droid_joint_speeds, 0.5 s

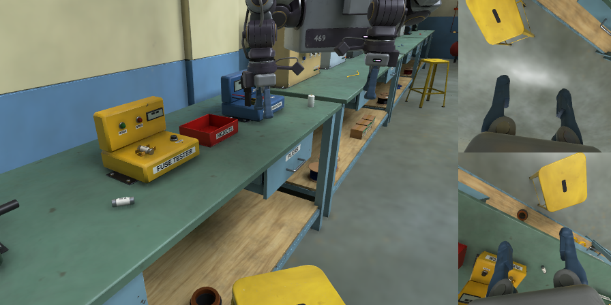R joints 143 -4 -31 135 -24 -12 70, 278 -308 1117, 4 4 -100, 100 3 4, 72. L joints 119 -7 72 96 64 -27 76, 310 -47 1158, -1 -3 -100, -88 48 0, 72. Torso joints 674. Base. Camera 1015 -503 1342, -90 13 -41, 15 99 -2

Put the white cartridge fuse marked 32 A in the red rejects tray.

[0.05, -0.02, -0.02, 0.01, -0.01, -0.05, 0.00, 0.00, 0.03, 0.01, 0.02, 0.00, 0.01, -0.03, 0.00, 0.00, -0.027, 0.000, 0.000, 0.000]
